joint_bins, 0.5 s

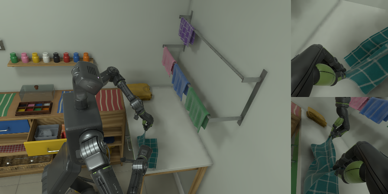R joints 23 60 -60 128 30 -18 19, 362 -71 279, 28 41 -87, 48 72 50, 0, tips 13 43 124, 21 50 125, 3 49 126, -12 47 121, -27 49 110. L joints 84 47 -106 117 47 -54 61, 451 128 278, -6 3 -100, -91 41 7, 0, tips 15 -41 125, 21 -51 126, 4 -46 125, -13 -47 122, -27 -49 109. Torso joints 471. Base. Camera -14 -852 1383, 32 73 -60, 94 -33 10

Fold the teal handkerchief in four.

141 127 114 106 140 146 120 0 128 128 128 128 128 128 128 128 128 128 128 128 128 128 128 127 108 126 95 153 136 102 0 128 128 128 128 128 128 128 128 128 128 128 128 128 128 128 128 128 128 128
